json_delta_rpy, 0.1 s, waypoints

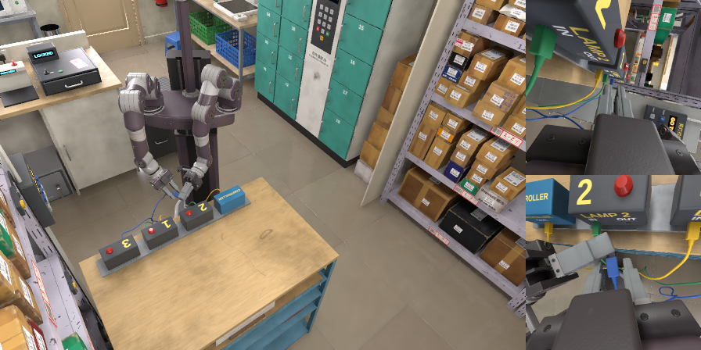R 424 -76 109, 19 52 -83, 70 -67 -26, 30. L 445 -41 106, 85 -46 -26, 19 -19 96, 7. Base. Camera 1580 153 1358, -71 11 -70, 10 99 5

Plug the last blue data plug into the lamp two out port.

{"right": {"position": {"x": 0.7, "y": -0.3, "z": 0.6}, "grip": 0.00}, "left": {"position": {"x": 0.3, "y": -0.1, "z": -0.1}, "grip": 0.00}}
